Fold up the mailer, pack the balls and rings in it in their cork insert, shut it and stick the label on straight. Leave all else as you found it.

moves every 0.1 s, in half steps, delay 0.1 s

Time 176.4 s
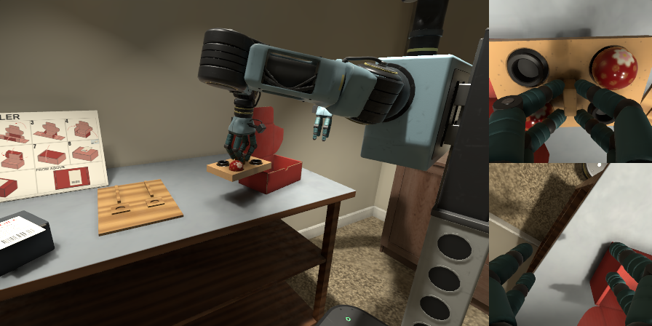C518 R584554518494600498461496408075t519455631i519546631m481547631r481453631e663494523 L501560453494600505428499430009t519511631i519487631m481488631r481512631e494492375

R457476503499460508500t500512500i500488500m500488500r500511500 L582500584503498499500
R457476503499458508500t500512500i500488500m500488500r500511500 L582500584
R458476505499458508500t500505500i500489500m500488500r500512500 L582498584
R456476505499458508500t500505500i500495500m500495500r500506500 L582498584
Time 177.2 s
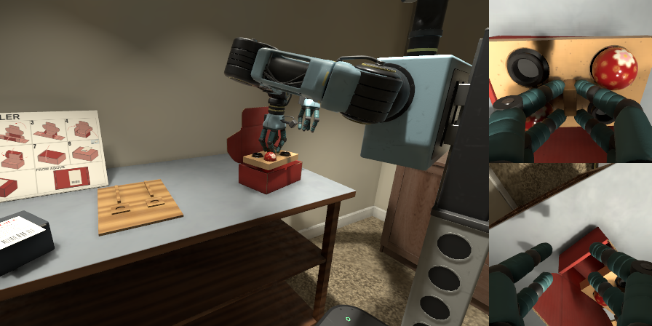C518 R567546520488599492513494401036t519474631i519527631m481527631r481472631e651491525 L530561484494600505429500430009t519511631i519487631m481488631r481512631e505491411

R455476502499458508500t500499500
R453476501499460508500m500504501
R454478506499460508500
R456482511499460508500
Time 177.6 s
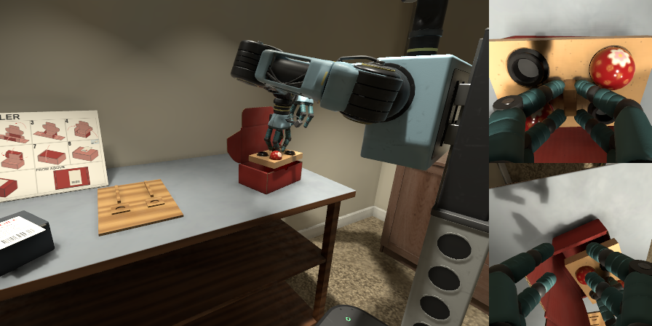C518 R559541521486598487539494408033t519475631i519525631m481525631r481475631e644490525 L534561487494600506429500430009t519511631i519487631m481488631r481512631e507491415

R458490518501458509500 Li501520490m501518492r501481490
R458496524501460509500 L501496498
R453504535499466508500
R450508543500474506500
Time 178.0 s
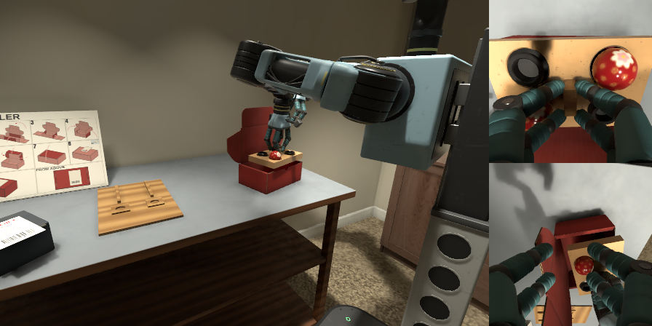C518 R551539524485597483561496421035t519475631i519525631m481526631r481475631e635491524 L534561487494600506429500430009t519511631i519487631m481488631r481512631e507491414

R462508534
R482504517
hold
R503498497502500501500
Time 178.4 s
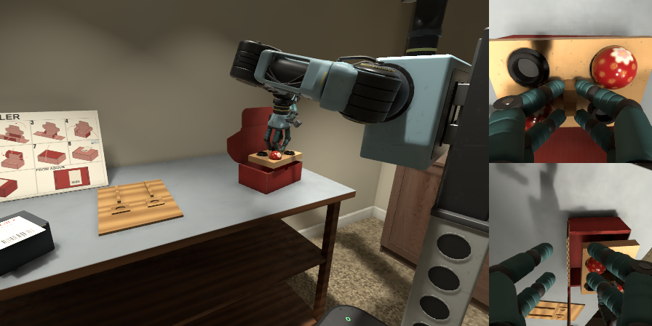C518 R544541530485597480570497429035t519475631i519525631m481526631r481475631e627493523 L533561487494600506429500430009t519511631i519487631m481488631r481512631e507491414

R503498497
hold
hold
hold
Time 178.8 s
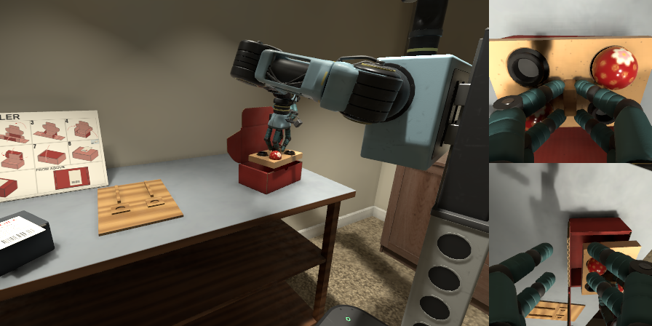C518 R544541530485597481570497429035t519475631i519525631m481526631r481475631e627493523 L533561487494600506429500430009t519511631i519487631m481488631r481512631e507491414

R501498496 L499496496
R501496496
hold
hold
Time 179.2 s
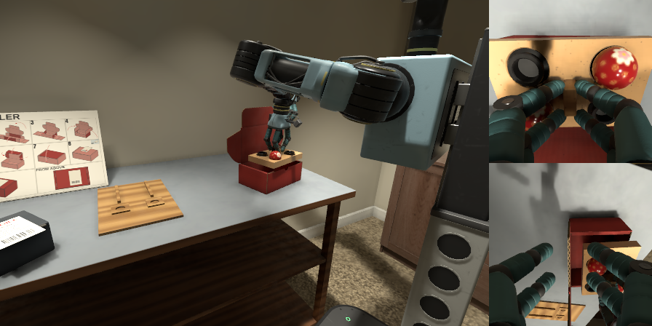C518 R544541530485597481570497429035t519475631i519525631m481526631r481475631e627493523 L533561487494600506429500430009t519511631i519487631m481488631r481512631e507491414

R501498496
hold
hold
L492502504499502502500
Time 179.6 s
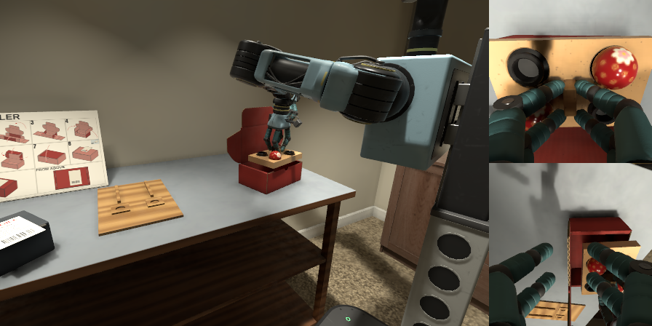C518 R544541530485597481570497429035t519475631i519525631m481526631r481475631e627492523 L533561487494600506429500430009t519511631i519487631m481488631r481512631e507491414

L486506510499504502500
L480510515500506500500
L483514513
L487530508500504500500
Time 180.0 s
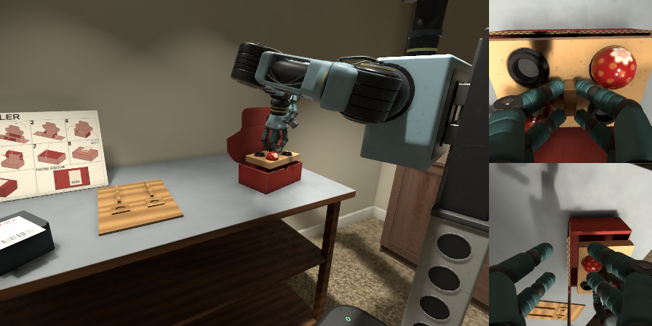C518 R544541530485597481570497429035t519475631i519525631m481526631r481475631e627492523 L531563489494600506427500431009t519511631i519487631m481488631r481512631e507492415

L495546503
L498558499
L500564500
L498566499
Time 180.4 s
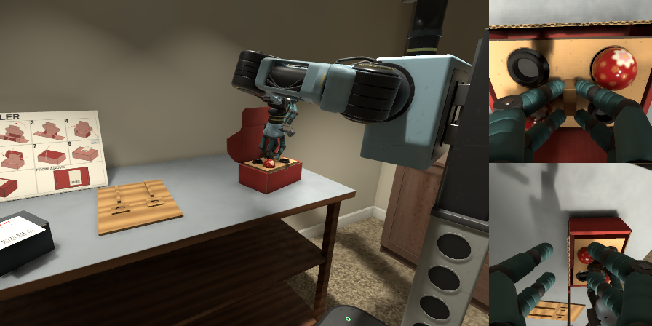C518 R544540530485597481570497429035t519475631i519525631m481526631r481475631e627492523 L529572490494600506426499432009t519511631i519487631m481488631r481512631e508496417

L498562499t499490496i501520489m501518492r501482490
L499552497i501520489m501518492r501482490
L499538497i501520490m501518492r501482491
L501520496i501520490m501518492r501481491
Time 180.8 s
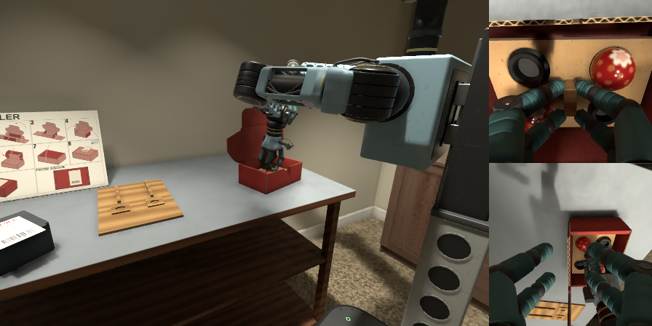C518 R544541530485597481570497429035t519475631i519525631m481526631r481475631e627492523 L529583491494600506426499432009t518512631i519487630m481488631r481512630e508502419

Li501520490m501518492r501481491
Li501520490m501518492r501481491
Li501519490m501518492r501481491
Li501519490m501518492r501481491
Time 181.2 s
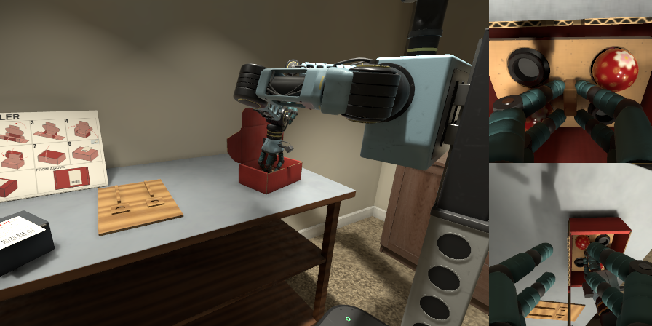C518 R544540530485597481570497429035t519475631i519525631m481526631r481475631e627492523 L529585490494600506426499432009t518512631i519487630m481488631r481512630e508504419

L501498498t500492497i501515493m501514494r501486493
L501496498t500497499i500505498m500505498r500495498
L501492498t500501500i500499500m500499500r500501500
L501480498t500503500i500497500m500497500r500503500
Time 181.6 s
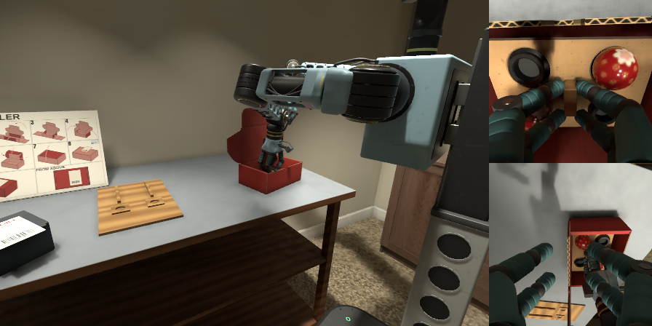C518 R544540530485597481570497429035t519475631i519525631m481526631r481475631e627492523 L529585490494600506426499432010t518512631i519486630m481487631r481513631e508504419

L501462498t500505500i500495500m500495500r500505500
L504430495t500510500i500490500m500491500r500509500
L502402492t500508500i500493500m500493500r500507500
L492388480t500505500i500496501e488444473
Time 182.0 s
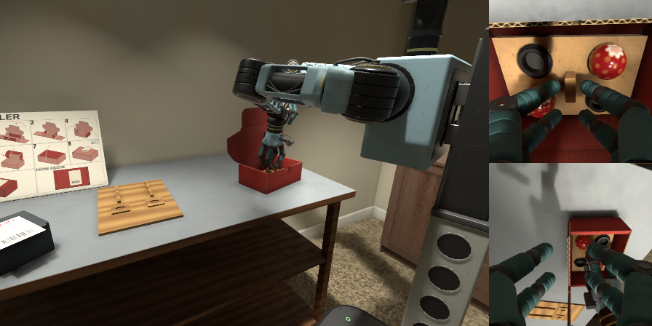C518 R544540530485597481570497429035t519475631i519525631m481526631r481475631e627492523 L529576490494600506426500432024t518519631i519480631m481481631r481519631e508501418

L476390471500506500500e482442458
L459410459503532499500
L448428453507560498500
L439444448507578498500
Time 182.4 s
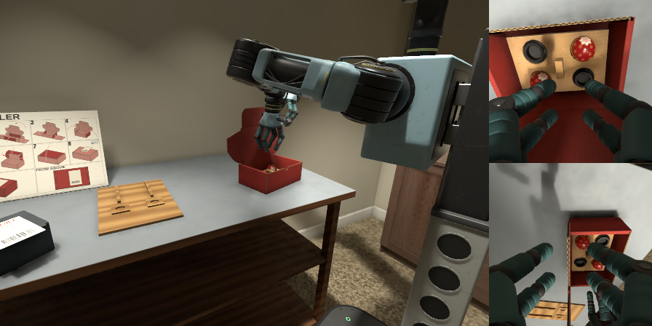C518 R544540530485597481570497429035t519475631i519525631m481526631r481475631e627493523 L524558485495600508419501441029t518522631i519478631m481478631r481522631e504491411

L437450448509584499500
L437452448509586499500
L437452448509586499500
L437452450509586499500
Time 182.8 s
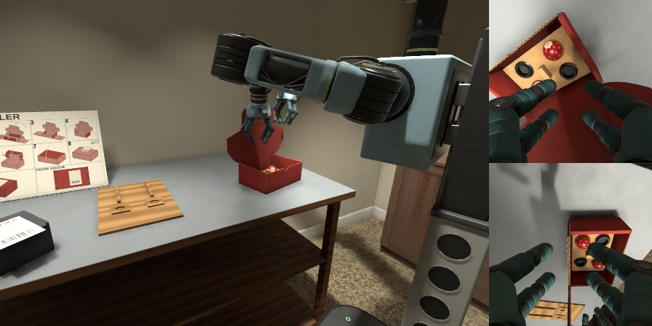C518 R544540530485597481570497429035t519475631i519525631m481526631r481475631e627493523 L513549477502599515401504489029t518522631i519478632m481478631r481522631e497490395

L435454454507586498500
L431460473509588499500
L425470497509586499500
L423486529508578501500
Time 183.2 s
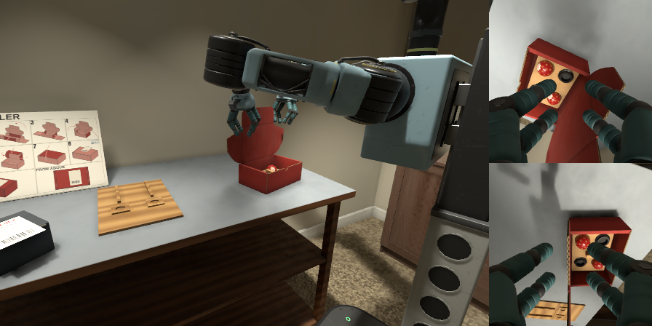C518 R544540530485597481570497429035t519475631i519525631m481526631r481475631e627493523 L501541470513598517409505542029t518522631i519478632m481478631r481522631e494492384

L429498550506564500500
L455504542504540501500
L480502523
hold
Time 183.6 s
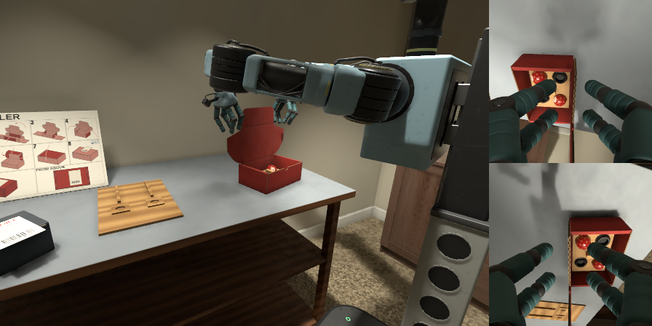C518 R544541530485597481570497429035t519475631i519525631m481526631r481475631e627493523 L490541477520597514430504571029t518522631i519478632m481478631r481522631e496495393

hold
hold
L503500499
hold
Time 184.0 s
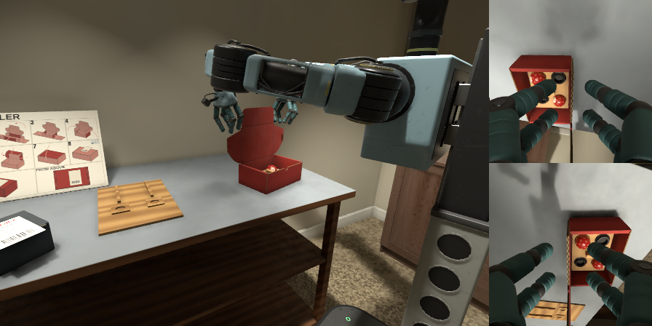C518 R544540530485597481570497429035t519475631i519525631m481526631r481475631e627492523 L489540477519597515430503572029t518522631i519478632m481478631r481522631e496495394

R498522493t500505500i500495500m500495500r500505500 L508522502t500494500i500506500m500505500r500496501
R494560485 L516560508502500501500
R492580480501502503500i500495500r500505500 L520580511t500494500i500506500m500505500
R492568485t500505500i500495500m500495500r500506500 L516568509t500494500i500506500m500505500r500494500
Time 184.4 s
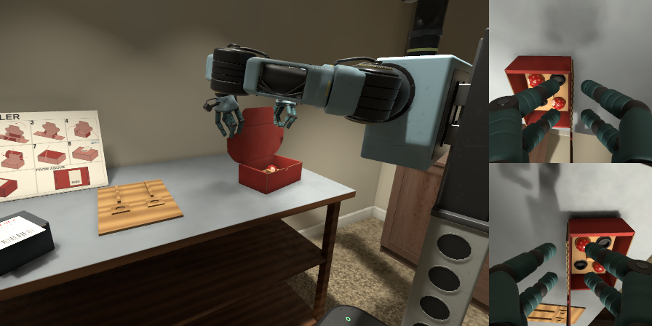C518 R543547529485597481570497429027t519479631i519522631m481522631r481478631e627494523 L491547478519597515430502572020t518517631i519482632m481482631r481519631e496496394

R497540491t500504500i500495500m500495500r500505500 L511540506t500494500i500506500m500505500r500494500
R500516494500500500500t500504500i500495500r500505500 Lt500494500i500506500m500505500r500494500e501502503
R504502495500508500500t500505500i500495500m500496500r500506500 L508504496502492501500t500494500i500506500m500505500r500494500
R507498492500524500500i500495500m500496500r500505500 L509498492500476500500t500494500i500506500m500505500r500494500
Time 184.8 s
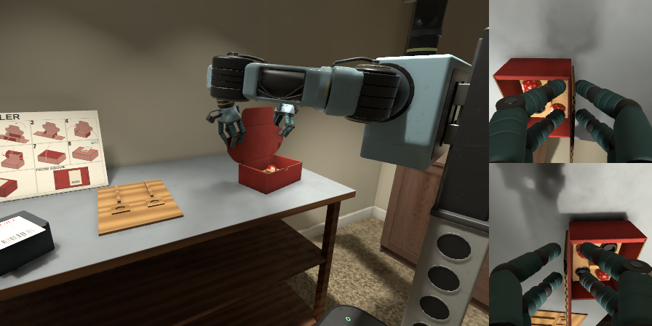C518 R542554527484597482569498428017t519483631i519517631m481517631r481484631e627498523 L493554479518597515430502572007t518511631i519488632m481487631r481513632e496500395

R510498489500538500500t500504500i500495500m500496500r500505500 L512498489500464500500t500494500i500506500m500505500r500494500
R513498485500544500500t500505500i500495500m500496500r500506500 L514498488500456500500t500499500i500505500m500505500r500494500
R512498483501544498500t500502500i500495500m500496500r500505500 L516498489500456500500t500495498i500507497m500506498r500494498
R510498482501544498500t500499500i500495500m500496500r500506500 L516498489500454500500t500487493i500518490m500518491r500484491
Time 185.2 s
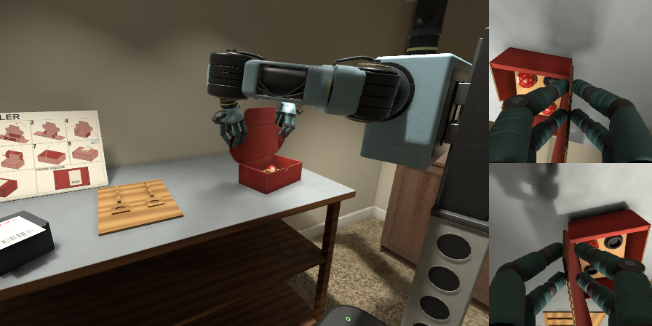C518 R543554525480597486552498414008t519488631i519511631m481513631r481490631e630497524 L494554478514597519416502554000t518509632i519492632m481490632r481507632e495499391

R508498482501544498500i500495500m500496500r500505500 L518498491500454500500t500478487i500526482m500528482r500475483
R508498484500546500500i500495500m500496500r500504500e511484499 L517498493500454500500t500477486i500528481m500531480r500474482
R508498482500546500500t500505498i500495498m500496498r500505498 L517496493499454502500
R506498481500546500500t500514495i500485492m500485493r500516491 L518496495500454500500e502486501
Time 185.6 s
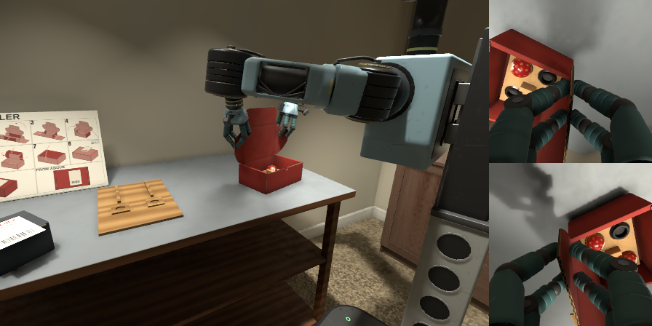C518 R544554523478597492526498403006t519484632i519506631m481510631r481493632e633495524 L497554477508597522404501529000t518507631i519494631m481491631r481504630e494497388

R502498480500546500500t500522490i500476484m500474485r500526483 L518498495498454499500
R502498482500546500500t500521489i500476483m500470481r500528480 L520498498500456500500
R500498481501544498500 L521498499500456500500
R498498480501544498500t500519490m500472482 L521496501500456500500
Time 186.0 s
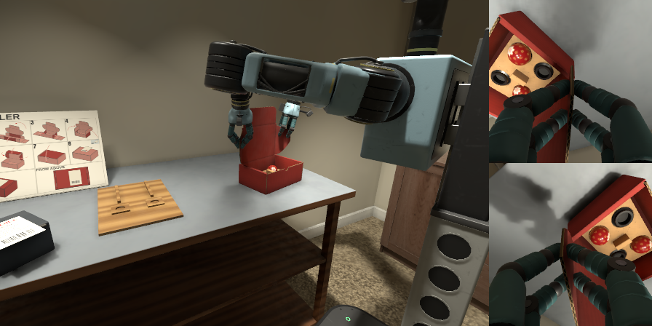C518 R545554520477597499497499400000t519489630i519502629m481509630r481496630e634492524 L499554476501597523400501501000t518507631i519494631m481492631r481505630e494495387

R498498480500546500500 L521498501500454500500
R496498480500546500500r500528481 L520498502497454501500
R496498480500544500500 L520498504499456502500
R494496481500544500500 L521496507500456500500
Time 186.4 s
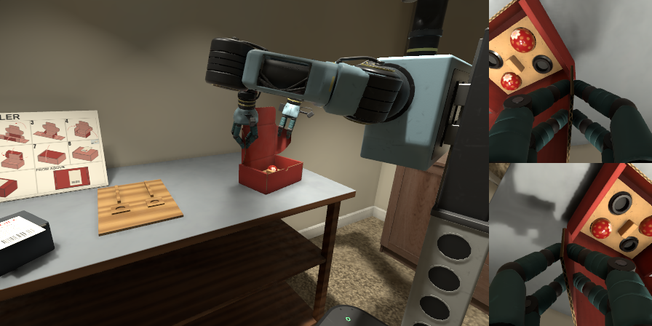C518 R545554517478597506469499405000t519489630i519502629m481508630r481495630e633490523 L502554476494597522404501472000t518507631i519494631m481492631r481505630e495493388

R492496480500544500500 L519496506500456500500
R492496480500544500500e470484488 L518498508500456500500
R489498482500544500500 L518498510499456502500
R489498484500544500500 L518498510499456502500
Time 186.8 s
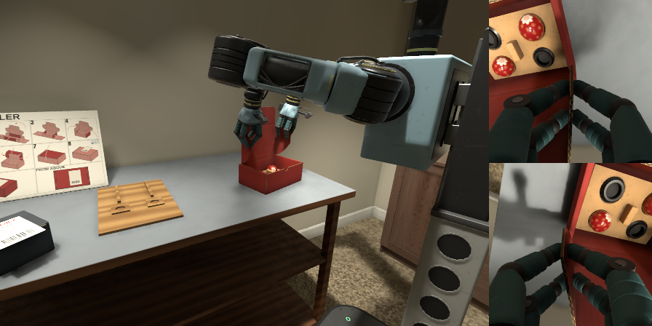C518 R543554515481598512444499417000t519489630i519502629m481508630r481495631e629488522 L505554477488597519416500446000t518507631i519494631m481493631r481506630e496492392

R487498483502544501500 L517498512500456500500e514486534
R487498483503544499500 L517498512500456500500
R490496486500536500500 L515498511500464500500t500479488i500528481m500526482
R492496491500522500500
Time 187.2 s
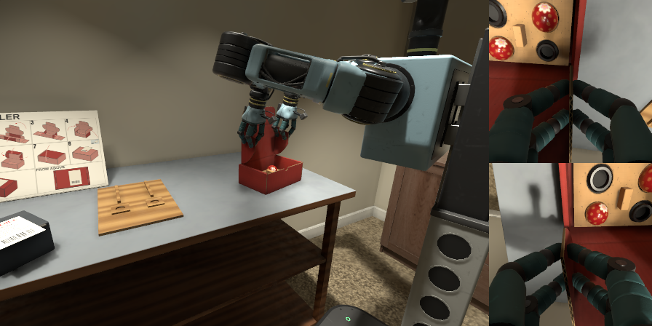C518 R541554513486598517423500436000t519489630i519502629m481507630r481494631e623486520 L507554479483598514434500425000t518507631i519494631m481494630r481506630e498490397

hold
L504498501502500501500
hold
hold
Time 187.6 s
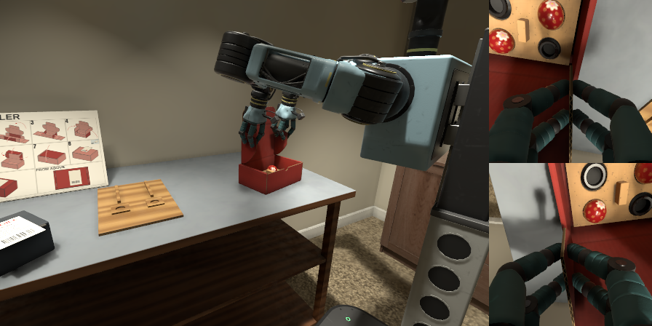C518 R541554512488598518419501442000t519489630i519502629m481507630r481494631e621485519 L508554480482597514439500421000t518507631i519494631m481494630r481507630e499489399

L504498499
hold
Rt500518491m500474483r500529479
R503496499499484502500t500509496i500487493m500486493r500516491 L501498496500514500500t500489495i500515492m500514493r500485493
R509496505499462502500t500501500i500501500m500500501r500500501 L494498492500536500500t500501500i500501500m500499500r500501500
R515494511499442502500t500498500i500502500m500502500r500498500 L490494486500558500500t500502500i500498500m500498500r500502500
R520486517500428500500t500496500i500504500m500504500r500496500 L485486480500572500500t500504500i500496500m500496500r500504500
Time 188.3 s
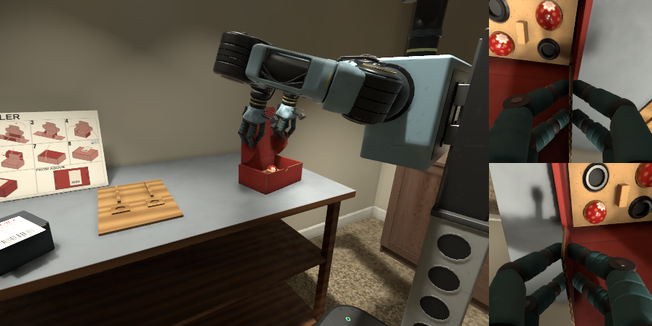C518 R541554513485597517424500435000t519488630i519503629m481508630r481493631e623486520 L507554479483597515433500426000t518507631i519493631m481493631r481507631e498489397

R523474520500424500500t500490500i500514501m500511500r500487499 L480474477500578500500t500510500i500489500m500489500r500509500
R524458523499422502500t500488500i500516501m500511500r500485499 L476458475501580498500t500514499i500486499m500488500r500514499
R525446521499430502500t500489500i500513501r500490499 L478446476501570498500t500513499i500489500r500510500
R523436518500444500500t500496501r500496500 L482436479501554498500t500505499i500494500r500505500
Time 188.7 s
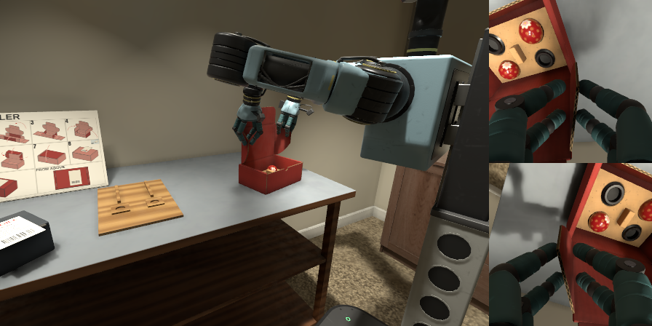C518 R545550516479597508460499408018t519480631i519513630m481516631r481483631e632488523 L504550476492597521407500463016t518517631i519485631m481485631r481516631e495491389

R517446512500464500500t500503500 L489446484500536500500t500499500
R511468506 L495468490
Rt500504500i500501500
hold
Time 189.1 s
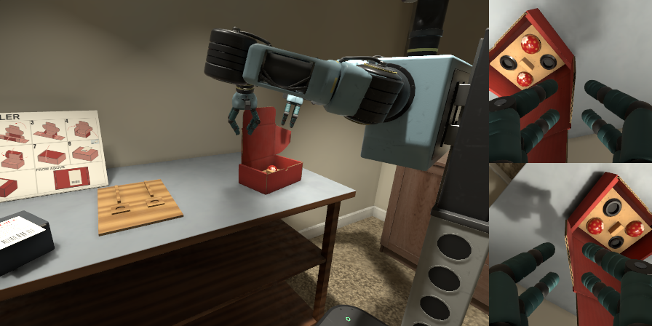C518 R548541518477597502486499401026t519478631i519520631m481520630r481479631e637487523 L501541473499597523401501489026t518521631i519479631m481480631r481521631e495490384

Rm500501501
hold
hold
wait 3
R490462484504480495500t500505500i500496501m500494500r500505500e478480491 L483500501500498481500t500496500i500505500m500504500r500495500
